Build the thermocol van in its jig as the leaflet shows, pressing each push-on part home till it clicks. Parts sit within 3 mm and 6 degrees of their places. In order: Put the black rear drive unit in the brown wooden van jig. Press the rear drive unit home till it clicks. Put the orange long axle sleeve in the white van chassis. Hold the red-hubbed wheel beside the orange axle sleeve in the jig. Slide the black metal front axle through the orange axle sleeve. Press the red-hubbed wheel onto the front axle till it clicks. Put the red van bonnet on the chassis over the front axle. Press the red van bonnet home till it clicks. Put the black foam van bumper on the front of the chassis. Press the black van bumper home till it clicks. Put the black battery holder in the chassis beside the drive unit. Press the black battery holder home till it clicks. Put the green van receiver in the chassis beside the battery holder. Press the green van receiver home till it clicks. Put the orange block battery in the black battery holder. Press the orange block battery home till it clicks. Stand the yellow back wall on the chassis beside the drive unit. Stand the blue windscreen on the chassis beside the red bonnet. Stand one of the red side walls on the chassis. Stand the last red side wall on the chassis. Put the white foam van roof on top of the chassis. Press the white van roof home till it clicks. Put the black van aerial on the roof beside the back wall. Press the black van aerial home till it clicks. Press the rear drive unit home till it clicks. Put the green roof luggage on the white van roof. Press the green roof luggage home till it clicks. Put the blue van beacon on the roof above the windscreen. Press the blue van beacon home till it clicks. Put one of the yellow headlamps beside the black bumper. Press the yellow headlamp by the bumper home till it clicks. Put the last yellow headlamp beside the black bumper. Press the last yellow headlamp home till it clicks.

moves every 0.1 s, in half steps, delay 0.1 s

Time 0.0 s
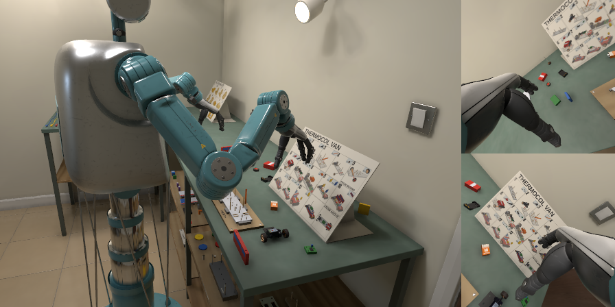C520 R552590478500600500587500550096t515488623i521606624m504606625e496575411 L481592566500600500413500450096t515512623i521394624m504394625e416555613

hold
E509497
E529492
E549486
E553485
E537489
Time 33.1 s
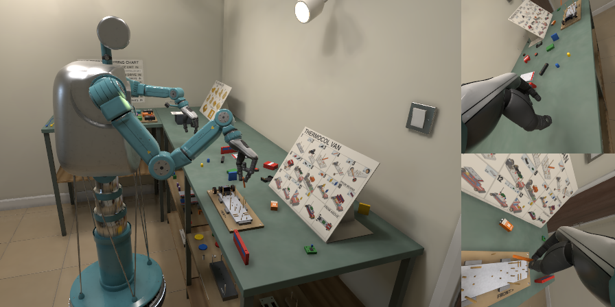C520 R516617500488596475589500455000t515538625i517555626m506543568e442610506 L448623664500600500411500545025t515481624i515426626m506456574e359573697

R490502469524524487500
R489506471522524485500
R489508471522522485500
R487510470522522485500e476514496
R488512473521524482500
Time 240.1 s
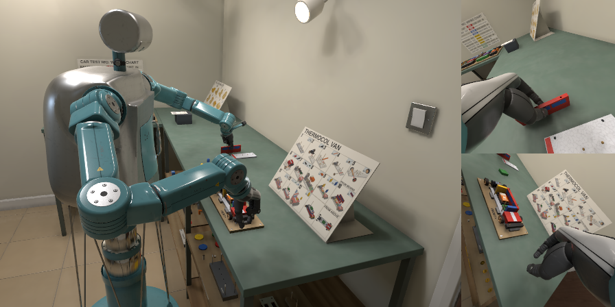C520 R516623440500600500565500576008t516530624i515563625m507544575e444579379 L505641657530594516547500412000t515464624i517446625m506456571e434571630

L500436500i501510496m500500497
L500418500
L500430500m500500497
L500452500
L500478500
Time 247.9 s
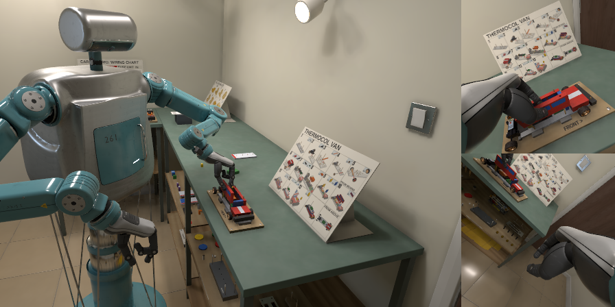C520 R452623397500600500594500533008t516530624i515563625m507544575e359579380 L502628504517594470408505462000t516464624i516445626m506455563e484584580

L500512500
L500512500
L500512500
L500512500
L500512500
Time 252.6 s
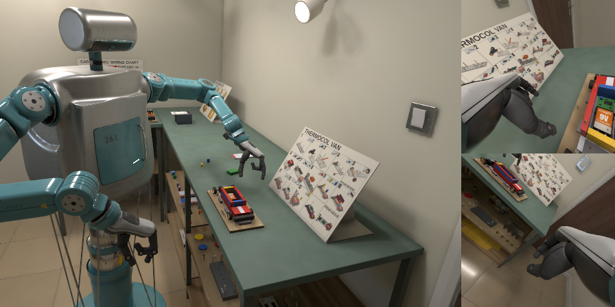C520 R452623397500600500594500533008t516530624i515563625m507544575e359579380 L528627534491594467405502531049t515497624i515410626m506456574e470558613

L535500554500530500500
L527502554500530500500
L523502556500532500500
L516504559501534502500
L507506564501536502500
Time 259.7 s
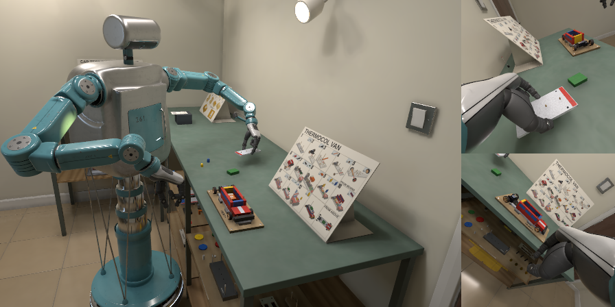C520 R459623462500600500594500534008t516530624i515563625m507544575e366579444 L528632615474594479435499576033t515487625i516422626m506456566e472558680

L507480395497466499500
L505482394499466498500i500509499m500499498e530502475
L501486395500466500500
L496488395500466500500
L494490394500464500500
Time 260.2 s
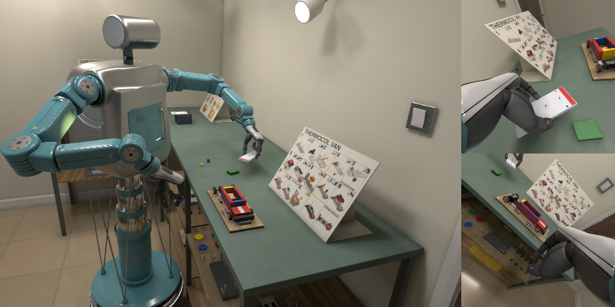C520 R459623462500600500594500534008t516530624i515563625m507544575e366579444 L528627586481594472415499553032t516486624i515423625m506455563e480560672

L491488393500464500500
L488490395499464498500
L483490395499464498500
L478492393499464498500e541540405
L475494392500466500500t501491499i501508499e537536392
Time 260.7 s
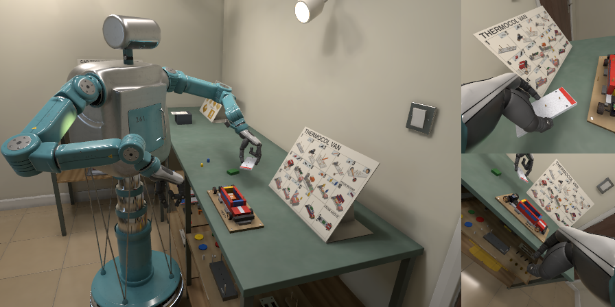C520 R459623462500600500594500534008t516530624i515563625m507544575e366579444 L524625557492594467403500523031t516485624i515424625m506455563e492571651

L471496394500466500500e530536382
L468496396500466500500e519534373
L464498397500466500500e508530368
L462498396500466500500e494524363
L460502397500466500500e482520360
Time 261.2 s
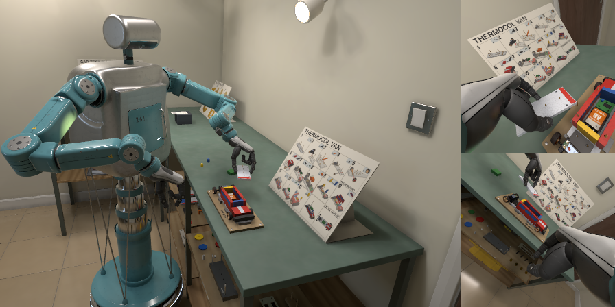C520 R459623462500600500594500534008t516530624i515563625m507544575e366579444 L515624526503594466401499489029t516484624i515425625m506455563e495579617

L460504397499466498500e468516360
L461508401499468498500e457512368
L470516428500476500500e458508403
L481524460500486500500
L493518486
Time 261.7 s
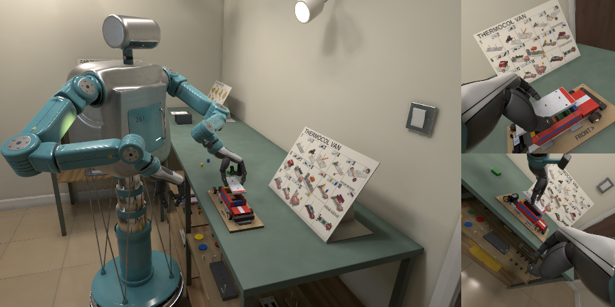C520 R459623461500600500594500534008t516530624i515563625m507544575e366579444 L507627508510594467405499468029t516484624i515425625m506455563e486582588

hold
hold
hold
hold
L497502495504500489500
L496502491507500481500
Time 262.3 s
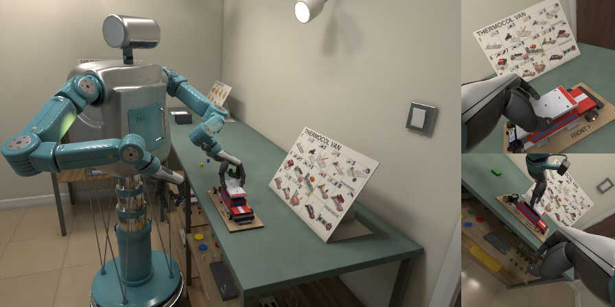C520 R459623462500600500594500534008t516530624i515563625m507544575e366579444 L507628507513594468405502468032t516485624i515423625m506455563e485582587

L494502492507500486500
hold
L500500500
hold
hold
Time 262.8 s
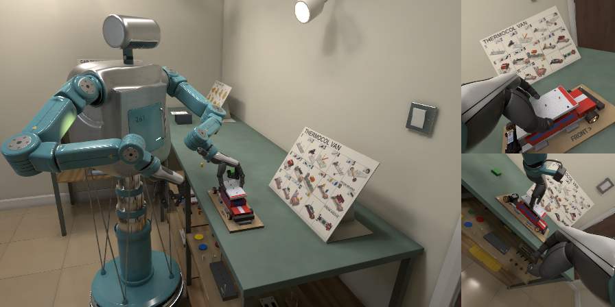C520 R459623462500600500594500534008t516530624i515563625m507544575e366579444 L507628506519594470406509468035t516488624i515421625m506455563e483582584

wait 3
L500500500499500503500
L503502501495500509500
L504502503493502512500
L504504503494502510500
L502506504
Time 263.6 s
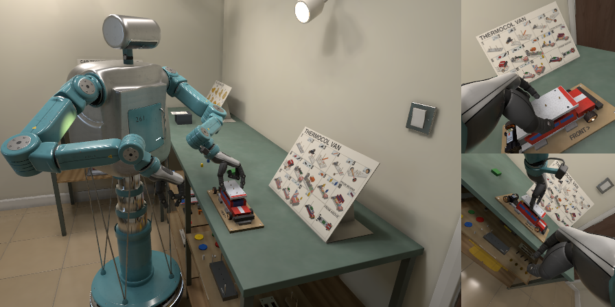C520 R459623462500600500594500534008t516530624i515563625m507544575e366579444 L507628506513594467405502468037t516489624i515420626m506455563e484583587

L500508500
L500506500
L500506500
L500506500
L500506500
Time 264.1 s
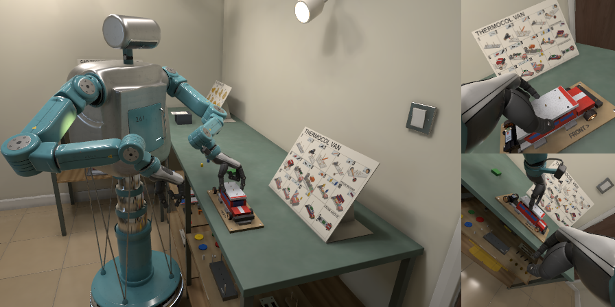C520 R459623462500600500594500534008t516530624i515563625m507544575e366579444 L507630507512593466405501468037t516489624i515420626m506455563e484584587

L500506500
L500506500
L500506500
hold
hold
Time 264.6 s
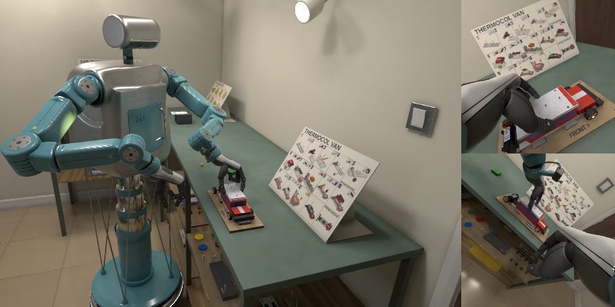C520 R459623462500600500594500534008t516530624i515563625m507544575e366579444 L507632507512593467405501468037t516489624i515420626m506455563e484584587

hold
Lt500488499i501511499
Lt500495500i500505500
Lt500501500i500499500
Lt500501500
Lt500502500i500498500
Lt500502500i500498500
Lt500504500i500496500
Lt500504500i500495500m500501505
Lt499503500m500500506
Lt499501500m500500506
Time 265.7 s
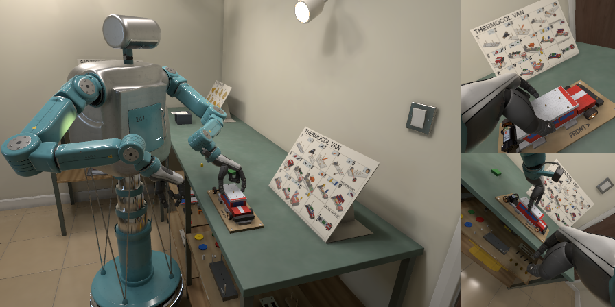C520 R459623462500600500594500534008t516530624i515563625m507544575e366579444 L507632507512593466405501468045t516495624i515413626m507456565e484584587

Lm500500506
L500488500m500501505
L503472501503500501500m500501504
L526468512505500502500
L554476525509498505500m500500501e525472515
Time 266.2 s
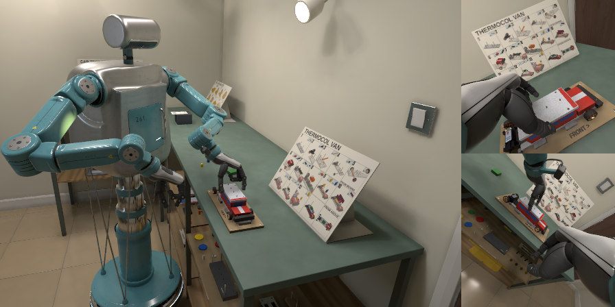C520 R459623462500600500594500534008t516530624i515563625m507544575e366579444 L508628507512594468405501468046t515495624i515412626m506457573e485582588

L552498526507498505500
L529518515504500503500
L510522506503500501500
hold
hold
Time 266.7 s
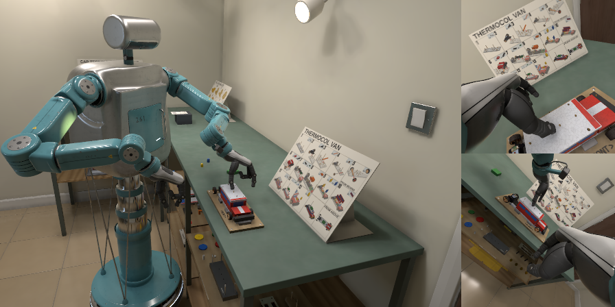C520 R459623462500600500594500534008t516530624i515563625m507544575e366579444 L516629511509596472405500468046t515495624i515412626m506456574e487581590

hold
L500502500
L499508498
L499512498
L498516501
L498520501
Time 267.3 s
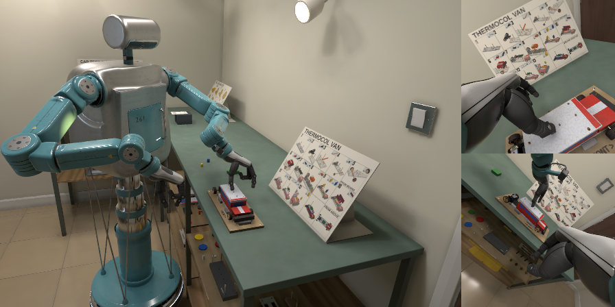C520 R458623462500600500594500534008t516530624i515563625m507544575e366579444 L516630511509595472405500468046t515495624i515412626m506456574e487581590

hold
L499520498t499499500
L499522498
hold
hold
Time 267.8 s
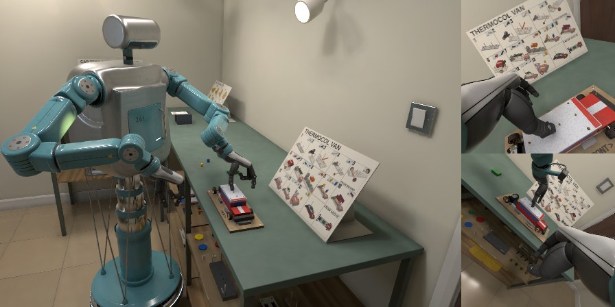C520 R458623462500600500594500534008t516530624i515563625m507544575e366579444 L516630511508595471405498468045t515495624i515412626m506456574e487581590

hold
hold
hold
hold
hold
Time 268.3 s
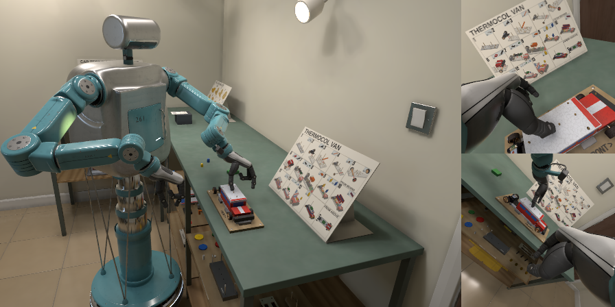C520 R458623462500600500594500534008t516530624i515563625m507544575e366579444 L516630511508595471405498468045t515495624i515412626m506456574e487581590

hold
L499486512505502496500t500495501i501503500
L497472530507506497500t500490501i501508500
L499470563509514496500t499488500i500511500
L498480594513518498500i500511500
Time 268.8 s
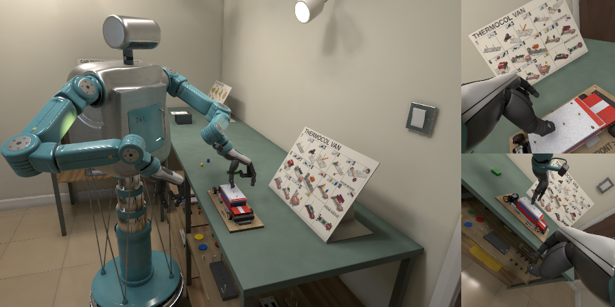C520 R459623461500600500594500534008t516530624i515563625m507544575e366579443 L516627516508596473404500471037t515489625i515417626m506456574e491581597

L499488609513522500500t500492500i500512500e531486607
L499492609513522500500t500492500i500506500e525480612
L497492610513522500500t500492500i500506500e516480612
L497492610513522500500t500499499i500504499e506478615
L498494612513522498500t501496498i501510498m500500498e497474614
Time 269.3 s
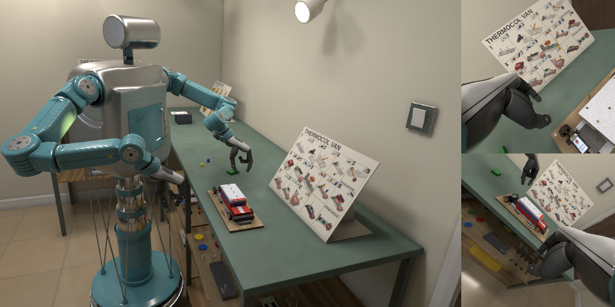C520 R459623462500600500594500534008t516530624i515563625m507544575e366579444 L516624545505599483400503491018t515476625i515430626m507456574e496576627

L498496612513522498500t500501500i500501500m500500501
L499496609513522498500t500496500i500503500m499500500
L499496609513522498500t500493499i500504499m500500497
L497498610513522498500t500500501i499499500m500500501
L497498610512522497500t500501501
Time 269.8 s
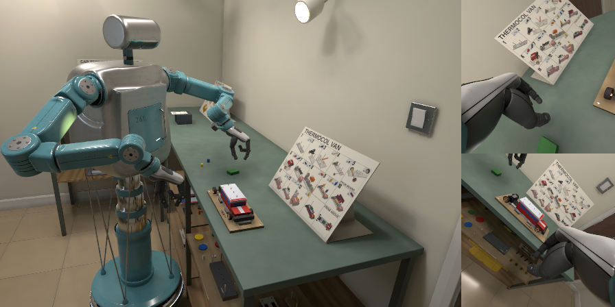C520 R459623462500600500594500534008t516530624i515563625m507544575e366579444 L515623575505600493401506512010t515472623i516437624m506456572e489568658

L496498608512522497500t500503501m500500502
L496498608512522497500m500500501
L497500610511522495500
L497500610511522495500
L495500611511522495500
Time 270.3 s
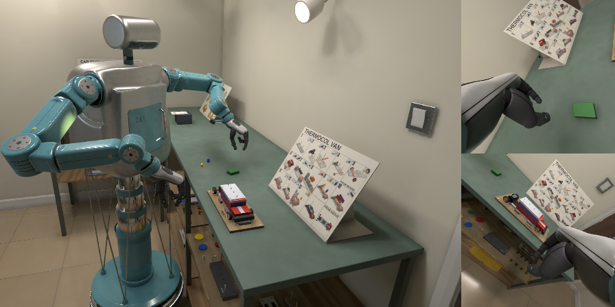C520 R459623462500600500594500534008t516530624i515563625m507544575e366579444 L515622605509600502406508533014t515474624i515433625m507457574e469554683

L497500610510522493500
L497500610510522493500e410446539
L497502610510522493500e413450531
L496502608507522492500
L495502611507522492500
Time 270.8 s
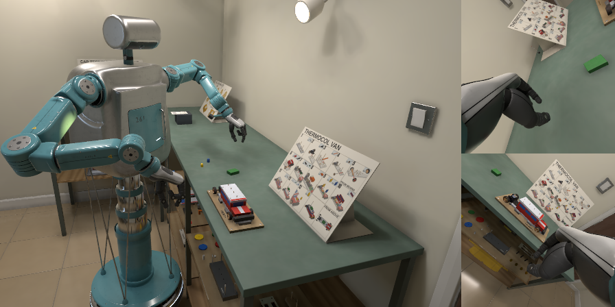C520 R459623462500600500594500534008t516530624i515563625m507544575e366579444 L515622635517598509416510553014t515474624i515433625m507457574e445539693

L495502611509522491500
L496502608509522491500
L496504608507522492500
L497504610506522490500
L497506610506522490500
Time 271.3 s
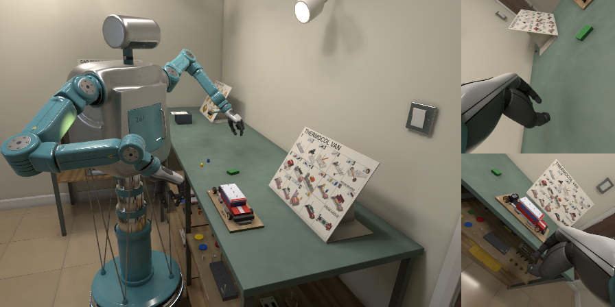C520 R459623462500600500594500534008t516530624i515563625m507544575e366579444 L514623665528595512429512570014t515474624i515433625m507457574e436529693

L495508611506522490500
L495510609505522491500
L496510604505520491500
L498510583505516491500
L499510558504512494500
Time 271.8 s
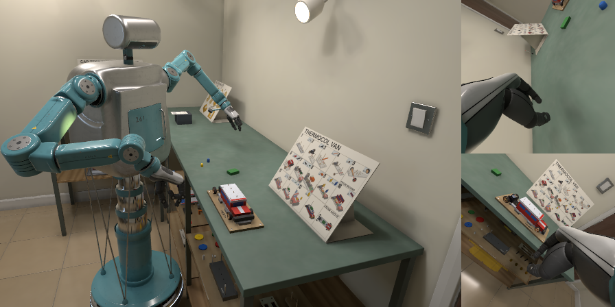C520 R459623462500600500594500534008t516530624i515563625m507544575e366579444 L514625694538592510446514583014t515474624i515433625m507457574e438534694

L500506529
L500502509
hold
hold
B502498495
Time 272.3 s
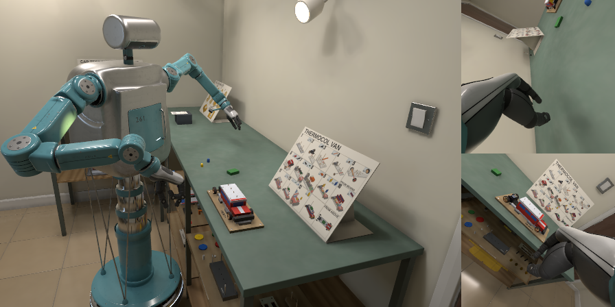C520 R459623462500600500594500534008t516530624i515563625m507544575e366579444 L514626699541591509449514585014t515474624i515433625m507457574e439536694

B509492482
B517484464
B523477450
B526474443
B525475445
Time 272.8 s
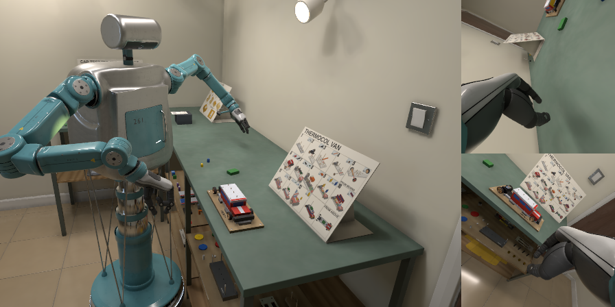C520 R448623443500600500597500522008t516530624i515563625m507544575e352579435 L532626672541591504460514590014t515474624i515433625m507457574e460536673

B521480456
B513487472
B506496487
B510501486
B522503471
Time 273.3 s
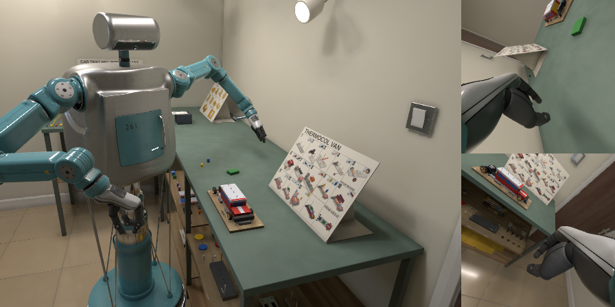C520 R436623426500600500599500510008t516530624i515563625m507544575e341579431 L547626643542591500471514595014t515474624i515433625m507457574e475536655

B535503454
B543503445
B544503445
B537503452
B525502466
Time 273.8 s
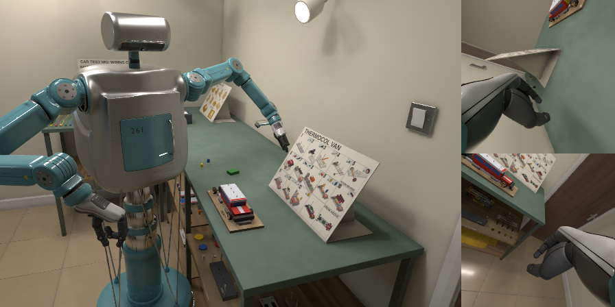C520 R429623408500600500600500492008t516530624i515563625m507544575e336579430 L578626601541591492489514598014t515474624i515433625m507457574e510536625

B511500485
hold
hold
hold
hold
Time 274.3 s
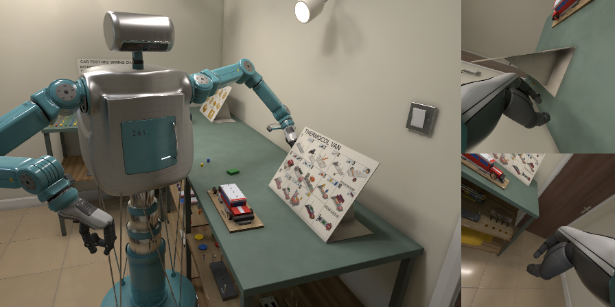C520 R426623404500600500599500488008t516530624i515563625m507544575e335579430 L583626591540591490493514599014t515474624i515433625m507457574e514536620

hold
hold
hold
hold
hold
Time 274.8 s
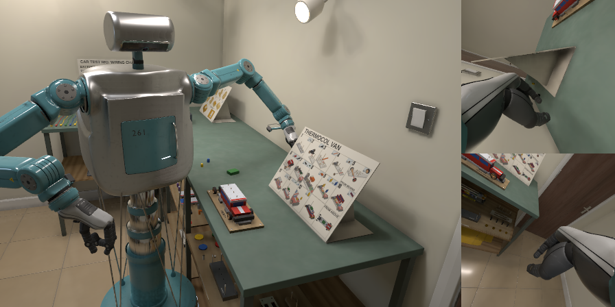C520 R426623404500600500599500488008t516530624i515563625m507544575e335579430 L583626591540591490493514599014t515474624i515433625m507457574e514536620

hold
hold
L514500478499504502500
L528500453499506504500
L542500432501510506500
L551500420501512506500
